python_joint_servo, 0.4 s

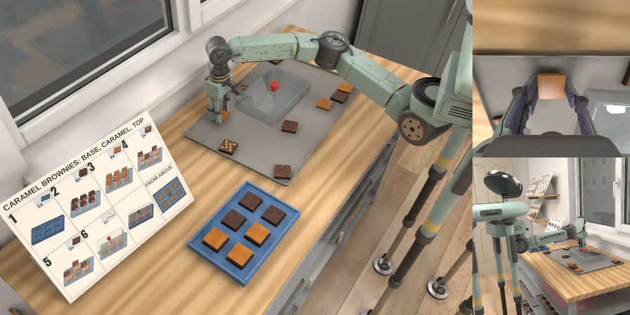R joints 30 99 -88 69 -82 95 -132, 852 53 33, 0 0 -100, -15 -99 0, 49. Torso joints 610. Base. Camera 340 1008 989, 29 -61 -74, -90 -43 0
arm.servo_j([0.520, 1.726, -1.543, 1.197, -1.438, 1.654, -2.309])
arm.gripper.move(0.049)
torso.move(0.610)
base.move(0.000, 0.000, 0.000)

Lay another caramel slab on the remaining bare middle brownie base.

arm.servo_j([0.496, 1.798, -1.498, 1.180, -1.388, 1.726, -2.288])
arm.gripper.move(0.046)
